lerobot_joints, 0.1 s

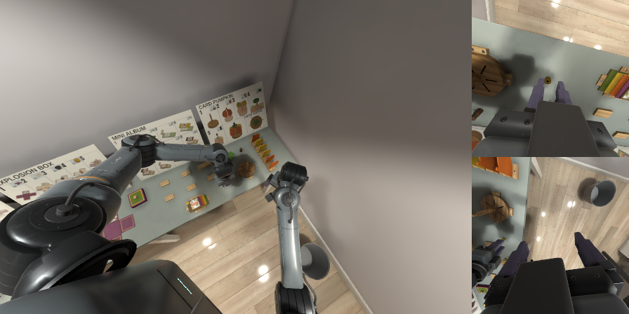R joints 19 -6 -37 89 20 -110 18, 464 5 226, 0 0 -100, 0 -100 0, 94. L joints 37 43 -73 86 -63 -34 7, 387 251 49, 0 -1 -100, -93 37 0, 26. Torso joints 772. Base. Camera 209 38 924, 35 27 -90, 62 -79 0
{"right_j1.pos": 19.4, "right_j2.pos": -6.4, "right_j3.pos": -36.7, "right_j4.pos": 89.5, "right_j5.pos": 19.5, "right_j6.pos": -109.9, "right_j7.pos": 18.3, "right_grip.pos": 100, "left_j1.pos": 37.4, "left_j2.pos": 42.6, "left_j3.pos": -72.9, "left_j4.pos": 86.1, "left_j5.pos": -63.3, "left_j6.pos": -33.8, "left_j7.pos": 7.4, "left_grip.pos": 28, "t1.pos": 771.6, "forward.pos": 0.0, "left.pos": 0.0, "turn_left.pos": 0.0}

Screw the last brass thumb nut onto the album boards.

{"right_j1.pos": 19.4, "right_j2.pos": -6.4, "right_j3.pos": -36.7, "right_j4.pos": 89.5, "right_j5.pos": 19.5, "right_j6.pos": -109.9, "right_j7.pos": 18.3, "right_grip.pos": 100, "left_j1.pos": 37.3, "left_j2.pos": 42.0, "left_j3.pos": -72.4, "left_j4.pos": 85.7, "left_j5.pos": -63.4, "left_j6.pos": -34.5, "left_j7.pos": 10.0, "left_grip.pos": 28, "t1.pos": 771.6, "forward.pos": -0.1, "left.pos": 0.3, "turn_left.pos": 0.0}
